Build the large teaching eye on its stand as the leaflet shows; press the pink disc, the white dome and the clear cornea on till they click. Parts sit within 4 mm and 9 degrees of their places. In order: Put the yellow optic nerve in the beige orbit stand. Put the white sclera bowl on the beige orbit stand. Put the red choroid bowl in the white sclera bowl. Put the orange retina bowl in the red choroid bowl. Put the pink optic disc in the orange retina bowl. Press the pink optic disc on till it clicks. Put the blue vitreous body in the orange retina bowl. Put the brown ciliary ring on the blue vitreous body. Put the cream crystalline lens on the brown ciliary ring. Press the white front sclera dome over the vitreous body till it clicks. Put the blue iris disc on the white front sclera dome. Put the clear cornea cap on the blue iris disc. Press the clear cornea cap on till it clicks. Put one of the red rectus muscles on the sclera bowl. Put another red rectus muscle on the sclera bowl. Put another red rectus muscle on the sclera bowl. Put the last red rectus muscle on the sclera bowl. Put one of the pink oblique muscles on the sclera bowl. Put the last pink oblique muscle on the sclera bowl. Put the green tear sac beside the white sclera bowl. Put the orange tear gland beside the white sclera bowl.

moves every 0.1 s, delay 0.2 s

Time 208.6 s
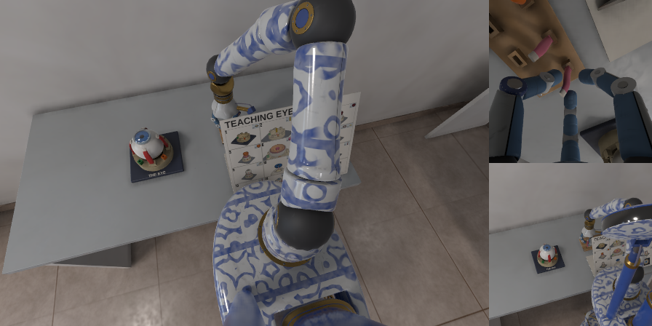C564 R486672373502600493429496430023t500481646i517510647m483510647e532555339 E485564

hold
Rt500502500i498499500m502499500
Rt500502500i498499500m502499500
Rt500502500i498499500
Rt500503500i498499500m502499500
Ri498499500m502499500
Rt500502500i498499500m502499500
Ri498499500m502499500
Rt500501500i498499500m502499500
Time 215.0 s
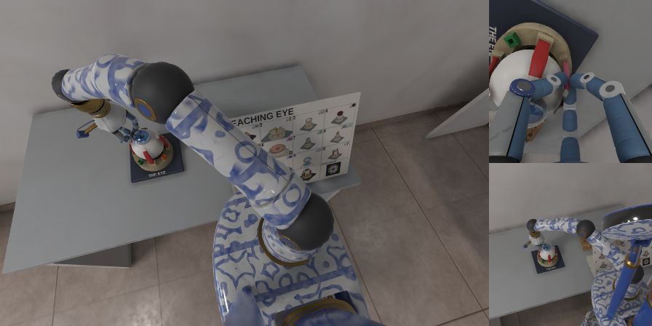C564 R404660360505599515481486597007t500488647i507504646m487506649e470569318 E485564

R500502500t500497500
hold
Rt500497500
Rt500497501
Rt500498502m503498499
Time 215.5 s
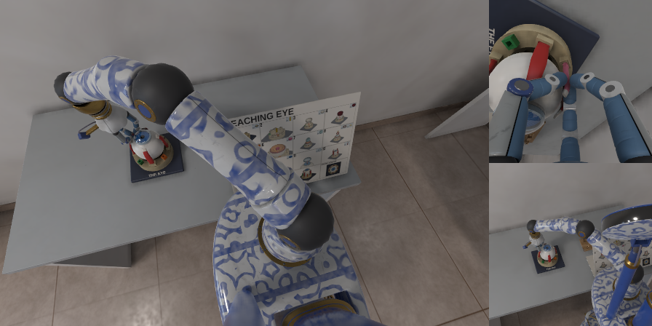C564 R404662360505599515481486597007t500486646i507504646m488506649e469570318 E485564

Rt500499501m502499499
Rt500500501m501500500
Rt500499499i501500500m499500500
Rt500498499i501501500m498501500
Rt500497500i502501500m497501500
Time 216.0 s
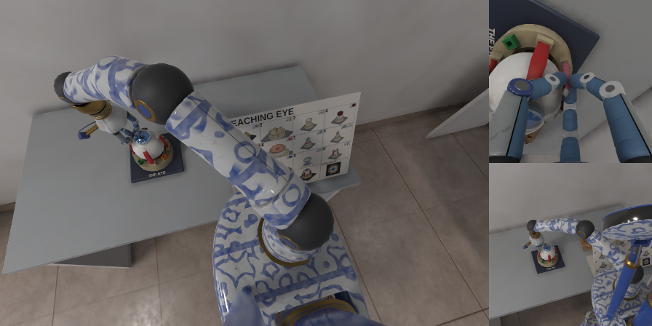C564 R404662360505599515481487597007t500486646i507504646m488506649e469570318 E485564

Rt500496500i503502500m497501500
Rt500494501i504502500m496502500
Rt500493501
Rt500493501
Rt500493501
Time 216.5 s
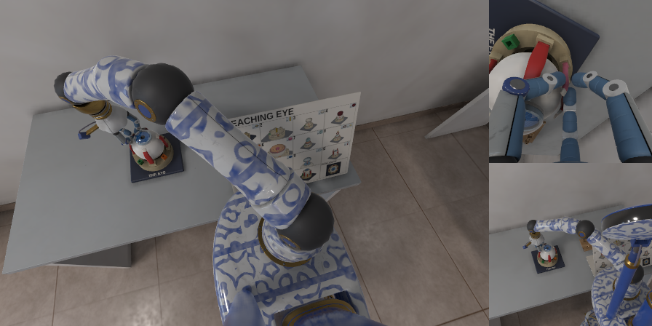C564 R404662360505599515481487597014t500484645i510506646m484508649e469570318 E485564

hold
Rt500495502
R500501500
R499501500
R498500501
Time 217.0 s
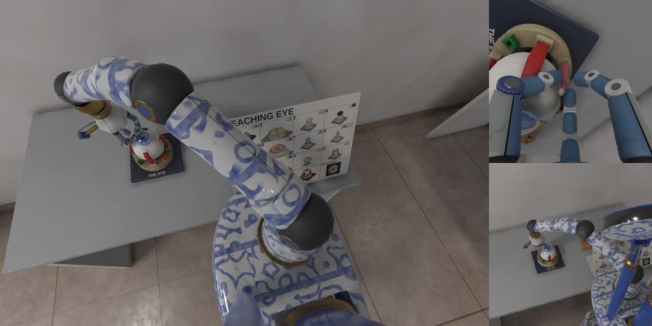C564 R404662360505599515481487597019t500480645i511506646m483509649e469570318 E485564

R496495502
R493488504t500499501
R489478506t500502500i501501500
R489469508t500504500i504503500m499501499
R505462507499500500500t500505499m500501498
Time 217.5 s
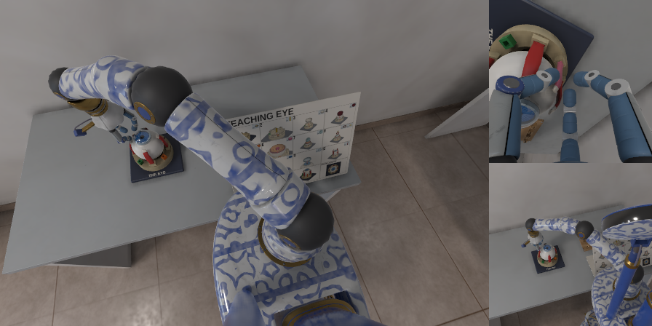C564 R402659362505599515481487597021t500476647i511506646m483509649e468571318 E485564

R526461507498500500500t500504500m501501498
R548472508497499500500m501500499
R560487509496499500500
R565499509495499500500e546463507
R566505509495499500500e544471507
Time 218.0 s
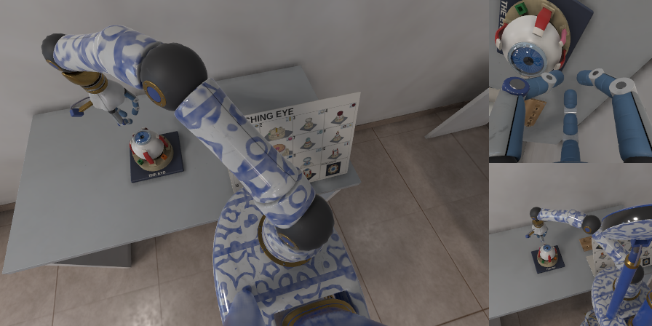C564 R413643366504599512480489597020t500482647i515509646m484509647e476562319 E485564

R566510510495499500500
R565512509495499500500
R565512509495499500500
R565512509496499500500
R564512509496499500500
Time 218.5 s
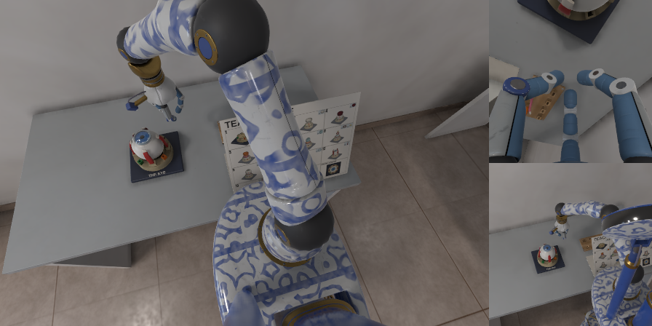C564 R446646370503600504478496597020t500482647i515509646m484509647e498546321 E485564

R564513509496499500500
R564514509495499500500
R563514509495499500500
R558518508496499500500
R550522507497499500500
